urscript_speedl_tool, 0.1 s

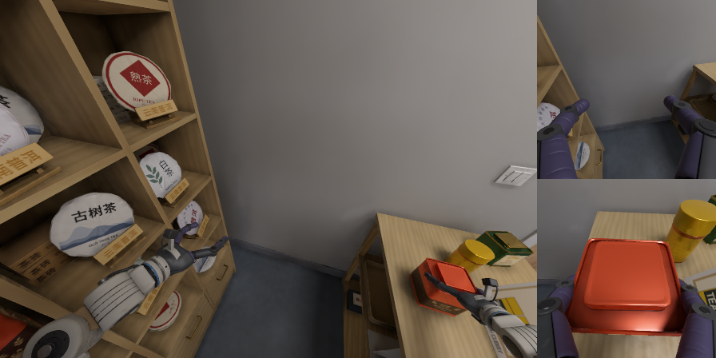R 623 655 264, 25 58 77, 95 0 -31, 114, tips 0 -65 147, 0 65 147. L -179 451 319, 41 34 84, 90 0 -44, 96, tips 0 56 146, 0 -56 147. Base. Head 0 38. Camera 1635, 0 62 79, 100 0 0

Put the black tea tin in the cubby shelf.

speedl(in_tool([0.118, -0.034, -0.087, 0.00, 0.00, 0.00]), a=5) # right
rq_move(55) # right
set_thumb([0.000, 0.000, 0.000]) # right
set_index([0.000, 0.000, 0.000]) # right
speedl(in_tool([0.000, 0.000, 0.000, 0.00, 0.00, 0.00]), a=5) # left
rq_move(60) # left
set_thumb([0.000, 0.000, 0.000]) # left
set_index([0.000, 0.000, 0.000]) # left
set_base([0.000, 0.000, 0.00])
set_head([0.00, 0.00])
